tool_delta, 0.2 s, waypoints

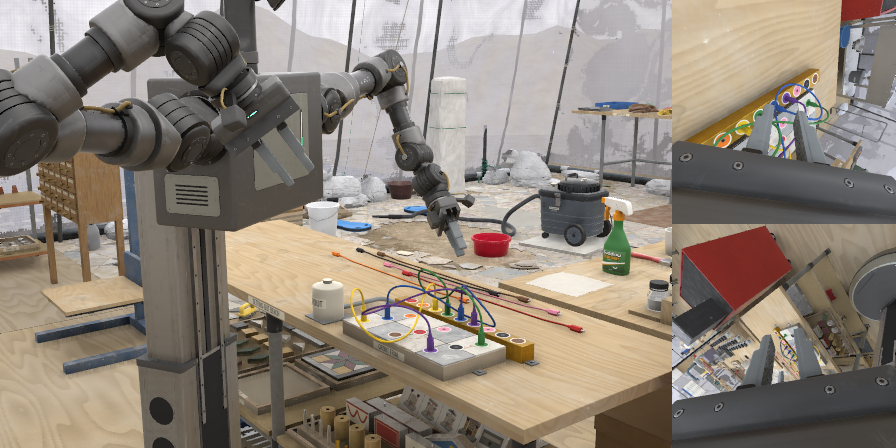R -59 158 1095, 54 80 26, -82 57 -8, 24. L 297 477 1897, 29 70 -65, 3 -68 -73, 25. Base. Camera 659, 0 21 98, 100 2 0

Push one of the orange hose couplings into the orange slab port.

R500500500 L506472482497506527500 B500500500
